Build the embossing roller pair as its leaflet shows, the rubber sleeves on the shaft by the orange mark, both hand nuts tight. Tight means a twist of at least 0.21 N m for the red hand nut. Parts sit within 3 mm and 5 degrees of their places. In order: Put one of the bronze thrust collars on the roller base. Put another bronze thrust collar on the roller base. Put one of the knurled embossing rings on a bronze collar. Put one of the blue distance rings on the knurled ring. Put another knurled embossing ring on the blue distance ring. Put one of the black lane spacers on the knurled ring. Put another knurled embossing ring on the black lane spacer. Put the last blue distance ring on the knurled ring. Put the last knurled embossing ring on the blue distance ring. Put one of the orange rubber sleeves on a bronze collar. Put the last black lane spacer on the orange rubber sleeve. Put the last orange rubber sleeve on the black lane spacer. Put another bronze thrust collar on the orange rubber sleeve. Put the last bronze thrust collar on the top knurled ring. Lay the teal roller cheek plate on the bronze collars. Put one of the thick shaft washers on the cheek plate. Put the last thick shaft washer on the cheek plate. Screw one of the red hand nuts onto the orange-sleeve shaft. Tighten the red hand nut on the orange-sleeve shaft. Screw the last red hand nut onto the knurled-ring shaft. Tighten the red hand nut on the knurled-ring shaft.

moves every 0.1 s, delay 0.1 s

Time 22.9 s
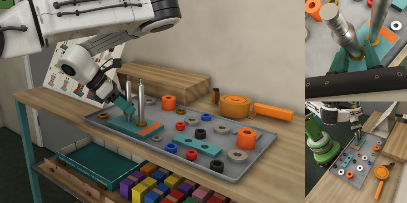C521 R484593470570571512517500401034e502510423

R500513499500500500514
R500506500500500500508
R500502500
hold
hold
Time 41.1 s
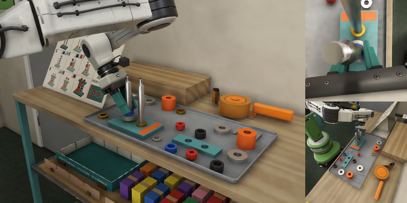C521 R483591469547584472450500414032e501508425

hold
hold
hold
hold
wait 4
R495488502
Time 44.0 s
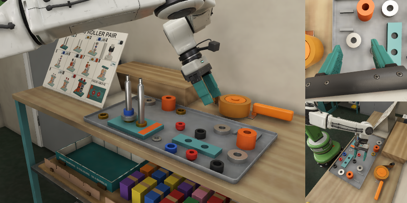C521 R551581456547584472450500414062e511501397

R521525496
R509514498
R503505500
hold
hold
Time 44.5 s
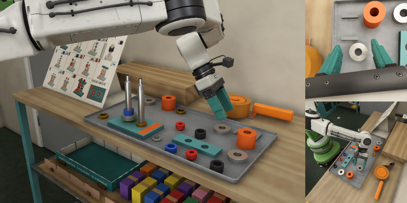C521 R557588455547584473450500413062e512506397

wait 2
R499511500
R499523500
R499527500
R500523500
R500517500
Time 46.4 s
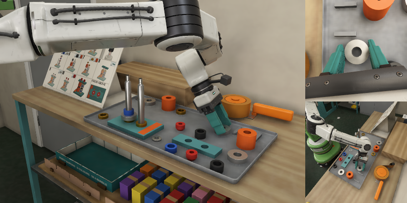C521 R557601455547584473450500413050e512514399

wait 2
R499489500
R495478501
R485466503
R473460504
R465457505
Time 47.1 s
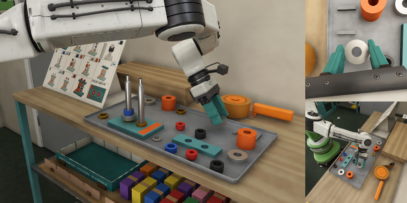C521 R551589456547584473450501413050e512506398

R461457506
R458459507
R456460507
R455463508
R454464508
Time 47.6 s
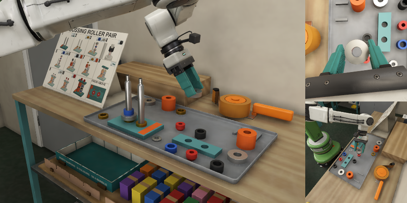C521 R529568460548584473450501413050e509491399

R452466508
R450469508
R448473508
R446478509
R445486509
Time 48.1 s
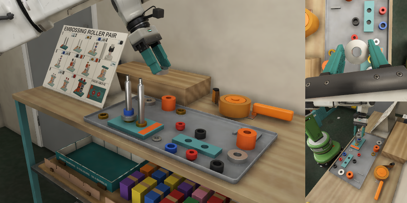C521 R503553465548584473450501413050e503481406

R446495509
R457503507
R470509505
R485507502
hold
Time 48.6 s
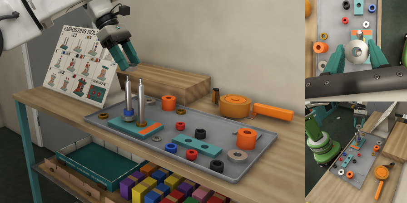C521 R483555468547584473450500413050e498482417

hold
hold
R500507500
R500514500
R500518500
R500518500500501500500
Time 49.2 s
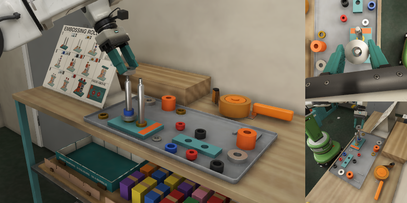C521 R483559468547584473450500413050e499485419

R499518500
R500518500
R500522500
R500528500
R499532500
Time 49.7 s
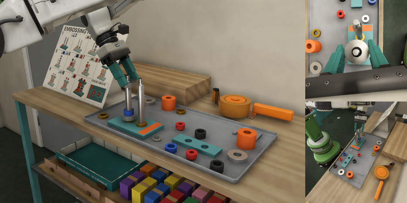C521 R484570468547584472449500414050e500492422

R499533499
R499530500
R500524500
R500515500
R500510499500500500515
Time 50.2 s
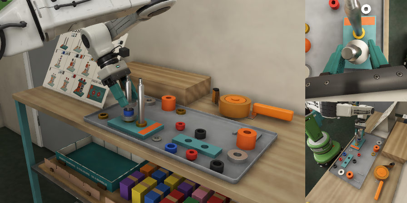C521 R483585468547584472449500414050e500501425

R500504500500499500508
hold
R500499500500500500500
hold
hold
hold
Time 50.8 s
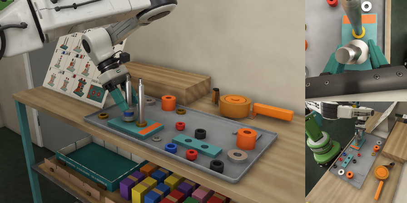C521 R484587468547584473450500414050e500502425

hold
hold
hold
R499487500
R500472500
R503456499500501500500
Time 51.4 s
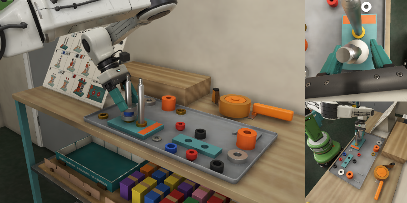C521 R483584468547584473450500414058e500498424

R507447497500502500500
R515444494500503500500
R524449490499503500491
R537461486499503500500
R546475482500504500500
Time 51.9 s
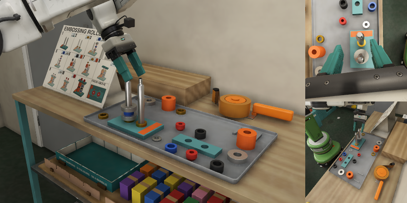C521 R491557465546584471446500416058e501482411

R552492480500504500500
R553506480500503500495
R552520480500503500500
R548528481500504499500
R543536483500504499500
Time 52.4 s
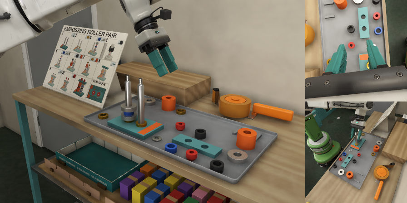C521 R518559454543584468441499419044e507484396

R539540485500503500500
R534546487500503500500
R528548489
R518541493501501499500
R510530496501501499500
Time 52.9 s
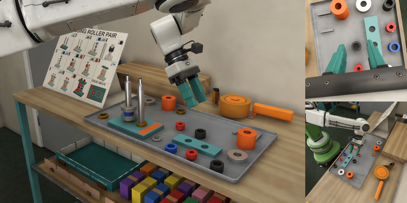C521 R536582447542584465436499423044e512499393

R504516499
R501505500500500500500
hold
hold
hold
R499511500
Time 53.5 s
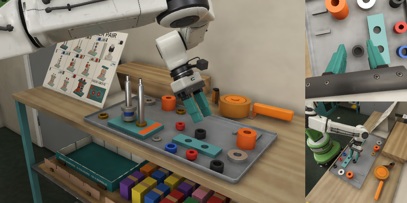C521 R538588446542584465436500423044e512502393

R499523500
R500527500
R500523500
R500517500
R499512500
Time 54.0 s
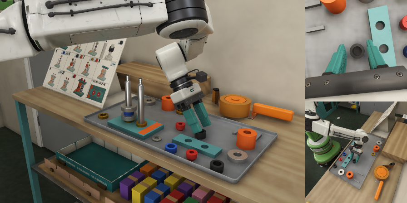C521 R538597447542584465436500423044e513508395

hold
R500501500
hold
R500500500500500500477
hold
hold
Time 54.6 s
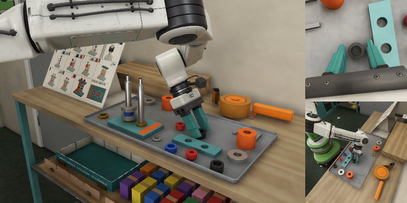C521 R538601447542584465436500423044e513510396

hold
hold
hold
hold
hold
R499488500
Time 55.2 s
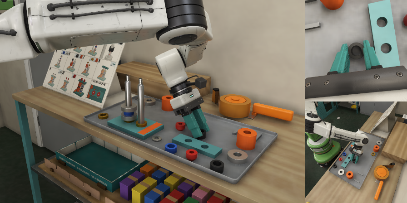C521 R538601447542584465436500423032e513510396

R496476501
R488464504
R479457508
R471453511
R468453512
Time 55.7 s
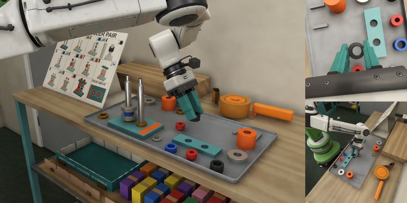C521 R530582450542584465436500423032e511498396

R465455513
R463457513
R461460514
R460462515500501500500
R457466517
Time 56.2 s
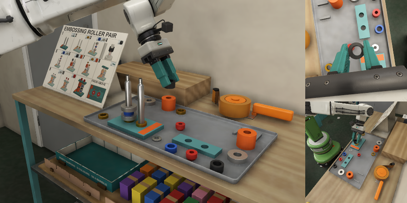C521 R512562457542584465436500423032e507487400

R454471517
R450482518
R450492518
R460503515e490509529
R474509510e494511521
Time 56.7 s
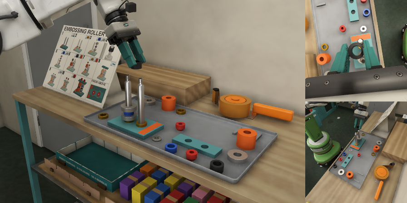C521 R488552466542584465436501423032e499481414

R487508505
hold
hold
hold
R500508500
R500516500
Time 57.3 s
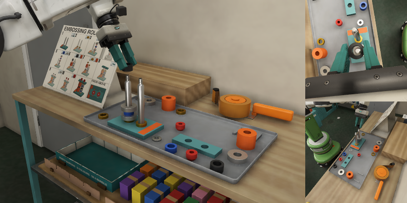C521 R483554468542584465435500424032e498485420

R500520500
R500519500
R500521500
R500522500
R499528500
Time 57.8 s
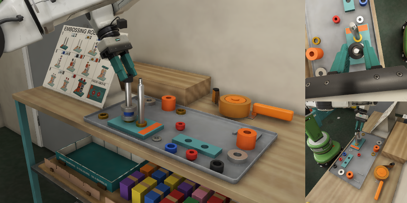C521 R483565468542584465435500424032e499491422

R499533500
R500533500
R500528499
R500520499
R500512500500500500514
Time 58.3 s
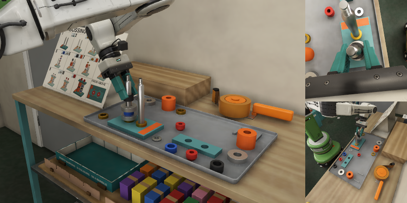C521 R483581468542584465435500424032e500500425

R500505500500500500509
hold
hold
hold
R499500500
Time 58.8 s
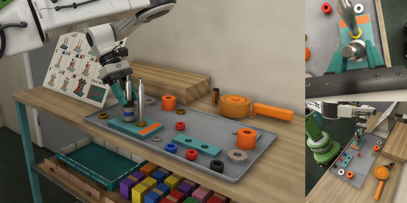C521 R483583468542584465435500424041e500501426

hold
hold
hold
R493490505
R486480512
R482475516500499500500e484479515
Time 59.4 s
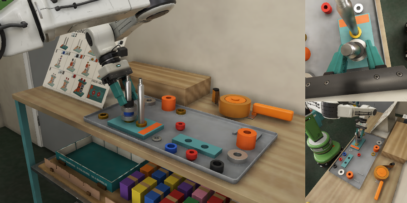C521 R482582469542584465435500424041e499501426

R484477518500497500500e482478516
R493486524500490500500e485487514
R505497530500482500508
R513506532500475500500
R516509532500471500518
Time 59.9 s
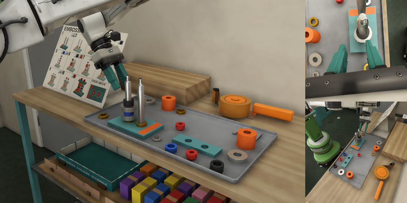C521 R478574483548584473451500413041e491494434

R517511530500470500500
R517511529500470500522
R517511528501469500500
R517511527501469500500
R517512527501469500500
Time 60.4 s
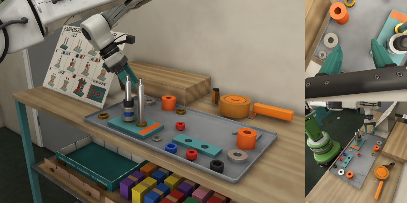C521 R487580498555584502504499400063e493495433

R517512528501469500500
R519513530500469501500
R520513530500470501500
R518512527501476500500
R514508522501483500500
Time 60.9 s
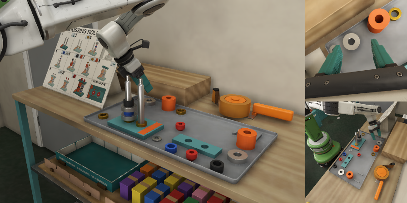C521 R497586513545584529555499416063e498501428

R507505513501490500500
hold
R500500500
hold
hold
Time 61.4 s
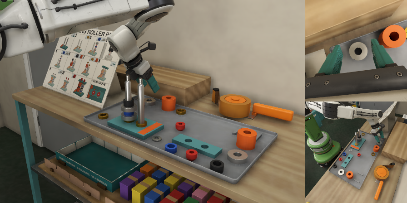C521 R499588518542584535564500423063e499503427

R500512500
R500523500
R499527500
R499522500e497512507
R499517500
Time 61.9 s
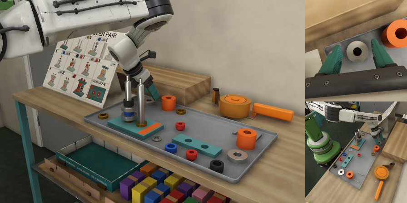C521 R499597518542584535564500423063e499508429

R500511499
R500505500
R500501500
hold
R500500500500500500477
hold
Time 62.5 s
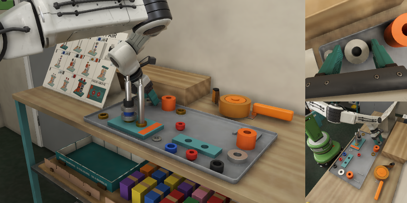C521 R499601518542584535564500423063e498510430

hold
hold
hold
hold
hold
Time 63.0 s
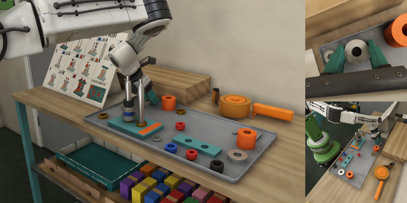C521 R499601518542584535564500423050e498510430

hold
R500485499500502500500
R499469496500506500500
R497454488500514500500
R493448479500523500500
R491446471500529500500
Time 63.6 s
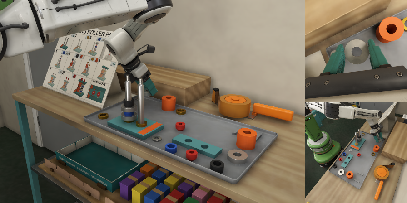C521 R498588515546584529553500415050e498503429

R489451466499531500500
R489457463499532500500e490468499
R488461461499532500500e492473497
R487464457499533500500e500487493
R486468453499533500500e504492489
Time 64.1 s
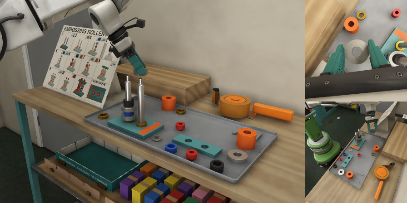C521 R492562494554584497493500400050e494485426

R484474448499531500500e505490486
R484480446499529499500
R486490454499522499500
R489498466499514500500
R494501481500508500500
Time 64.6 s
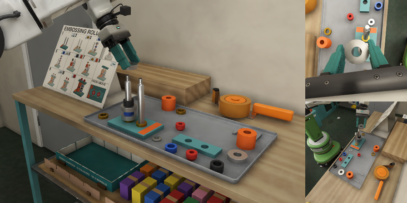C521 R484554472548584475454500411050e497481420

R498500493
hold
hold
R500507499
R500514499
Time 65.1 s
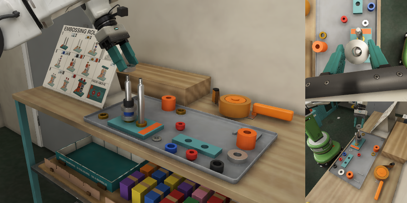C521 R483555468547584473449500414050e497481418

R500518500
R499518500
R499518500
R499518500
R500521500
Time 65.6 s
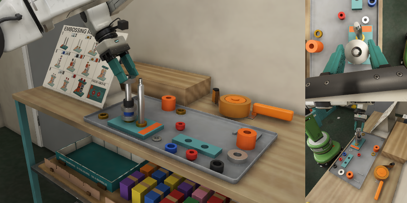C521 R483565468547584473449500414050e499486420

R500526500
R500525500
R500521500
R499515500
R499510499500500501514
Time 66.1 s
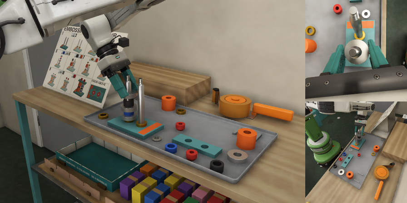C521 R483578468547584473449500414050e499495423

R500504500500500501509
hold
hold
hold
hold
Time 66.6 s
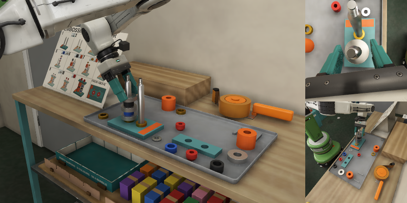C521 R483579468546584473449500414059e500496423

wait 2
R500488499
R501475498500498500500
R506464492501493502500
R512460483502487505500
R520458474503480508500e519474435
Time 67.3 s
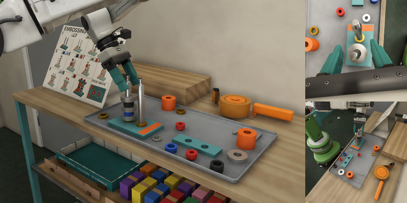C521 R486565465546586479458500409059e502485413

R524460468503475510491e523488418
R528467463502473511500e520499410
R529475462501472511500e517517409
R530489461500472512500e511529414
R530504461499472512489
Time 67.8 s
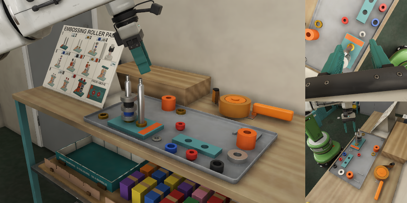C521 R498550448535594500501500400051e509485377

R526521466498472511500
R521534472497472511500
R517544477495472511500
R514550481495472510500
R510554486494473509500
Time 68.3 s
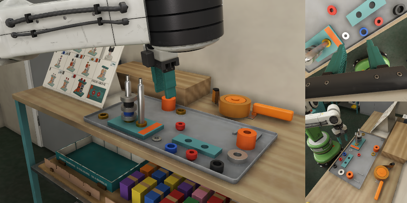C521 R511569431510599506554500416045e509508345

R508554489494475507500
R505545493495481505500
R503533495497488503500
R501517498498494501500
R500505499
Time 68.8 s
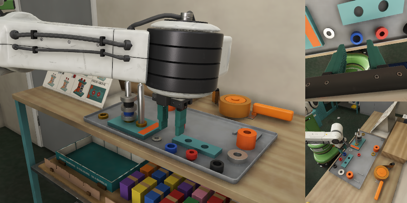C521 R513590427500600500577500436045e510520346

R500500500
hold
hold
R500511500
R500522500
R500526500
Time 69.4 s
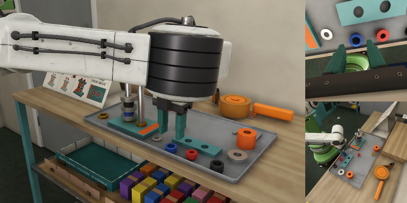C521 R513594428500600500577500436045e510522346

R500523500
R500518500
R500511500
R500505500
hold
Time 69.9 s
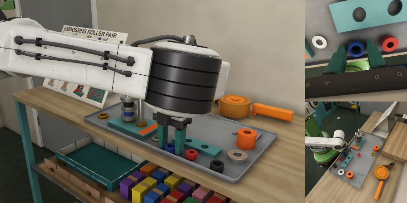C521 R513602428500600500577500436045e509527347

hold
R499499499500500500477
hold
R500499500
hold
hold
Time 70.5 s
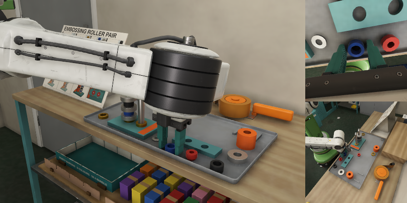C521 R513603428500600500577500436038e509527347

hold
hold
hold
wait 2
R499487501500499500500
R497472504500497500500e502487501
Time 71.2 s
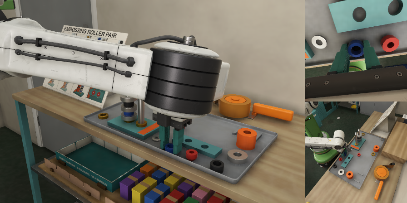C521 R513601428500600500577500436032e509526347

R491458511500493500500e504480509
R485450519500488500500
R481447525500485500500
R478449527500483501500
R477450530500481500500
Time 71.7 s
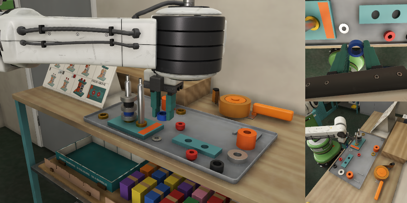C521 R505576438500600500589500455032e512512356

R475452532500481500500
R472457535500481500500
R470463538500481501500
R467474542500483500500
R465485544500485500500
